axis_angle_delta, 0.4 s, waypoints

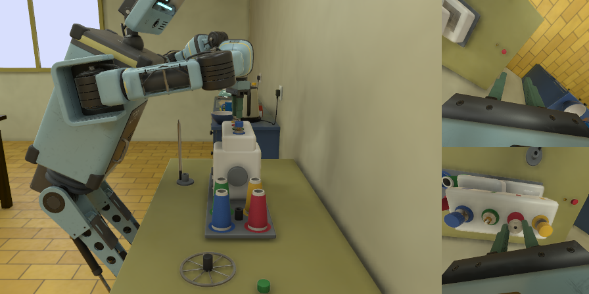R 465 29 288, 0 0 -100, -34 94 0, 28. L 394 397 346, -1 1 -100, -44 90 1, 37. Base. Camera 395 -1240 517, 1 96 -27, 100 -1 0

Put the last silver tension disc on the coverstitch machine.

right position: 0.0 0.0 -2.6; rotation: 0.92 -0.37 -0.09 0.1; gripper: 0.0
left position: 0.0 0.0 0.0
base: 0.0 0.0 0.0
